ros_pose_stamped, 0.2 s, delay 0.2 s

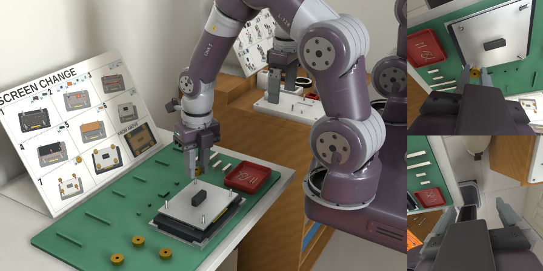R 345 -187 176, 0 0 -100, 0 -100 0, 94. L 399 150 87, 1 0 -100, 44 90 0, 25. Base. Camera -127 947 682, 47 -75 -47, -84 -54 1
right_pose: {position: {x: 0.3454, y: -0.1875, z: 0.1764}, orientation: {x: 1.000, y: 0.000, z: -0.002, w: 0.000}}
right_gripper: {position: 0.0940}
left_pose: {position: {x: 0.3990, y: 0.1496, z: 0.0873}, orientation: {x: 0.224, y: 0.975, z: 0.000, w: 0.003}}
left_gripper: {position: 0.0248}
base: {forward: 0.0000, left: 0.0000, turn_left: 0.000}

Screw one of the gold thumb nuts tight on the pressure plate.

right_pose: {position: {x: 0.3454, y: -0.1874, z: 0.1765}, orientation: {x: 1.000, y: 0.000, z: -0.001, w: 0.001}}
left_pose: {position: {x: 0.3909, y: 0.1526, z: 0.0858}, orientation: {x: 0.221, y: 0.975, z: 0.000, w: -0.001}}
left_gripper: {position: 0.0199}
